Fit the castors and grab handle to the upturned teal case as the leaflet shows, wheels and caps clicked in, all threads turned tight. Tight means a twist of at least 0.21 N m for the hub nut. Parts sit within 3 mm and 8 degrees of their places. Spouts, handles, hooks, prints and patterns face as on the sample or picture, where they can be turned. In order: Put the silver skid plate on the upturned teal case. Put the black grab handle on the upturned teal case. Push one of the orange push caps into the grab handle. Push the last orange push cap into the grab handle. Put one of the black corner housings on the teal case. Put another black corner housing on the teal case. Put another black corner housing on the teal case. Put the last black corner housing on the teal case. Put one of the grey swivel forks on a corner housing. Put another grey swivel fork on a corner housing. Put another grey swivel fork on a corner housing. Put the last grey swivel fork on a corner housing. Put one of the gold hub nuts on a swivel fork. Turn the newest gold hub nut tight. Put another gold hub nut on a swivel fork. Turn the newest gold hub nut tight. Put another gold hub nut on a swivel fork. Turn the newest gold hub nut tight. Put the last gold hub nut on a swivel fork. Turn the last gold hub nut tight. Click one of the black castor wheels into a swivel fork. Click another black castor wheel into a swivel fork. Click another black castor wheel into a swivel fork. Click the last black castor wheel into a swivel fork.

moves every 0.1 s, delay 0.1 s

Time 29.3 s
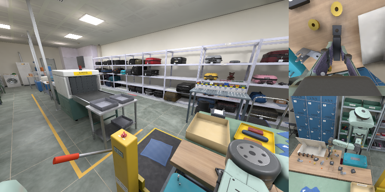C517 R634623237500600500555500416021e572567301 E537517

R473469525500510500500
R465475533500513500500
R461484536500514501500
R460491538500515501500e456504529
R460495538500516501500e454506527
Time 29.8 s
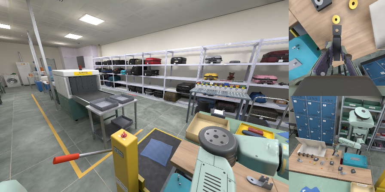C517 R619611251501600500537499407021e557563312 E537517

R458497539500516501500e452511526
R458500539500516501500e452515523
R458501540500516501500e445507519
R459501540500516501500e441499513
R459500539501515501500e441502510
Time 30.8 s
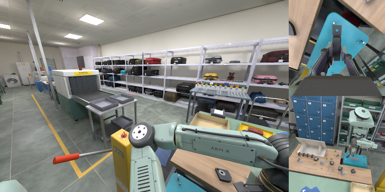C517 R577610292501600500482500402021e499568327 E537517

R459500538500515501500e444498483
R460501538501515501500e449500481
R460500538501516501500e451496477
R459500538500516500500e455499476
R460500538500516500500e460497475
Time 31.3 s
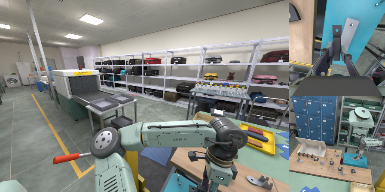C517 R556610311500600500456500410021e470568318 E537517

R459500539501516500500e464502476
R460500538501515501500e470497476
R460500538501515501500e475500479
R459499539501516500500e478498479
R460500538500516500500e481498481
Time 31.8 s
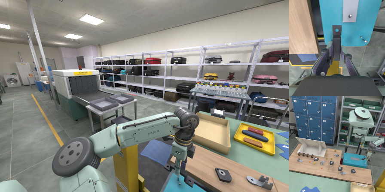C517 R537610330500600499436500424021e452567306 E537517

R460500538500516501500e485502486
R461500537501515501500e489500488
R469500530501512500500e492494489
R477500522501509500500e495494492
R488500512501506500500e498498497
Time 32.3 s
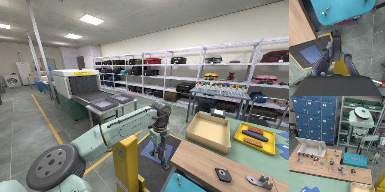C517 R518610348500600499418500443021e445567299 E537517

R496500505
hold
hold
hold
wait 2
B500497501
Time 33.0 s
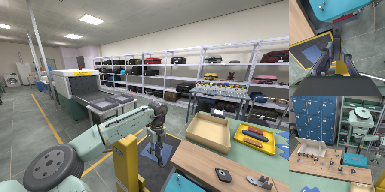C517 R515610352500600500415500447021e444567298 E537517

B499493503
B499488505
B499484507
B499480508
B499477510
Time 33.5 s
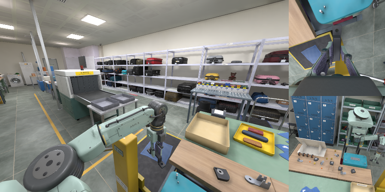C517 R515610352500600500415500447021e444567298 E537517

B499474511
B499471512
B499467513
B498465515
B498462516
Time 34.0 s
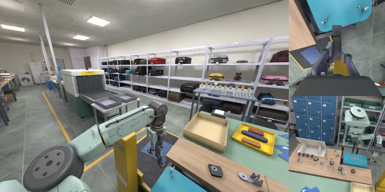C517 R515610352500600500415500447021e443567299 E537517

B498460517
B499458518
B498456519
B498454519
B498454519
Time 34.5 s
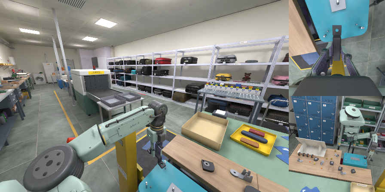C517 R515610351500600500415500447021e443567300 E537517

B499454519
B498453520
B498452520
B498454519
B498454519
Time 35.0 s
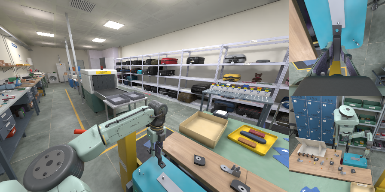C517 R515610352500600500415500447021e443567300 E537517

B498456519
B499456519
B499458518
B498460516
B498462515
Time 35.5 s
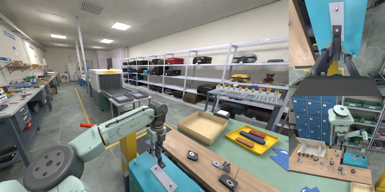C517 R515610352500600500415500447021e443567299 E537517

B498465514
B499468514
B499471513
B499475511
B499478509
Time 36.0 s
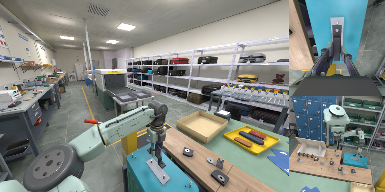C517 R515610352500600500415500447021e443567299 E537517

B499482507
B499486506
B499490504
B500494503
hold
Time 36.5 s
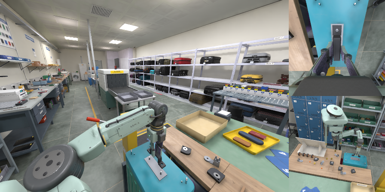C517 R515610352500600500415500447021e444567298 E537517

hold
hold
hold
hold
hold
R499508501
